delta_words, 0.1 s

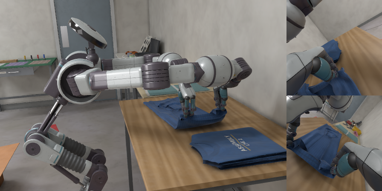R 392 498 1414, 0 100 0, -33 0 94, 0, tips 21 46 154, 29 67 155, 6 64 156. L 197 501 1344, 0 100 0, -34 0 94, 0, tips 22 -48 154, 30 -65 156, 6 -62 153. Base. Camera 608, -1 28 96, 100 5 0

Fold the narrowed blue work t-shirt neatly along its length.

R left 6 up 23 away 16 tipaway 0t502519494i500490496m501492496 L left 6 up 22 away 16 tipaway 0t505463482i498526488m501508495
